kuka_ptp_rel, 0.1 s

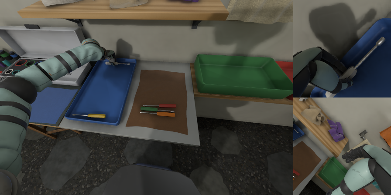R joints 170 62 -77 89 -121 147 -170, 330 -94 544, 0 0 -100, 100 0 0, 81, tips 13 -10 103, 18 89 104, 3 90 105. L joints 75 61 -58 75 69 -55 54, 722 309 28, 13 0 -99, -99 1 -13, 13, tips 13 -27 104, 16 -52 105, 4 -53 105. Torso joints 140. Base. Head 9 41. Camera 213 13 454, 54 11 -83, 14 -99 -4

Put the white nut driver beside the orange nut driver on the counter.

L: PTP_REL {A1 0.72, A2 0.96, A3 0.35, A4 1.50, A5 0.87, A6 -1.95, A7 1.45}
L: GRIP(0.0)
